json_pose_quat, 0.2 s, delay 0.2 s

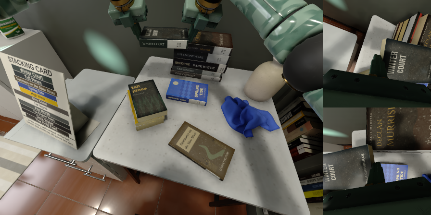R 745 -18 964, 35 20 -92, 13 -98 -17, 0. L 735 174 962, 36 -16 -92, 1 -98 17, 0. Base. Head 9 52. Camera 224 11 1189, 61 9 -78, 15 -99 0
{"right": {"position": [0.745, -0.018, 0.964], "rotation": [0.094, -0.977, -0.046, -0.183], "gripper": 0.000}, "left": {"position": [0.735, 0.174, 0.962], "rotation": [0.085, 0.979, 0.020, 0.182], "gripper": 0.000}, "base": [0.000, 0.000, 0.000], "head": [0.150, 0.900]}

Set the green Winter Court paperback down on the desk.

{"right": {"position": [0.743, -0.008, 0.965], "rotation": [0.108, -0.976, -0.052, -0.182]}, "left": {"position": [0.735, 0.165, 0.963], "rotation": [0.098, 0.978, 0.015, 0.182]}, "base": [-0.003, 0.001, 0.006]}
